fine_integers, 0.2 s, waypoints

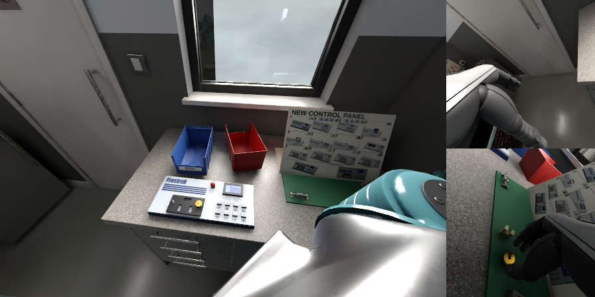R 5 -686 47, 0 0 -100, 97 23 0, 34, tips 15 22 124, 24 71 125, 6 71 126. L 419 320 352, 0 0 -100, -100 0 0, 96, tips 15 12 123, 21 -106 124, 4 -106 125. Base. Head -37 41. Camera 104 -50 566, 60 -45 -66, -60 -80 0
534,-68562,4748,19492,24631,-58,3361,1498,2236,12436,2415,7095,12523,610,7098,12556,41913,32035,35171,22218,-22202,-4,9600,1519,1201,12309,2118,-10566,12424,411,-10619,12530,0,0,0,-6431,7191

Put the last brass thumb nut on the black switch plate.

544,-68486,2665,19495,24665,-80,3458,1463,2187,12438,2411,7159,12519,705,7100,12553,41878,32026,35088,22218,-22202,-5,9600,1519,1201,12309,2118,-10566,12424,411,-10619,12530,-2,-1,0,-6426,7190
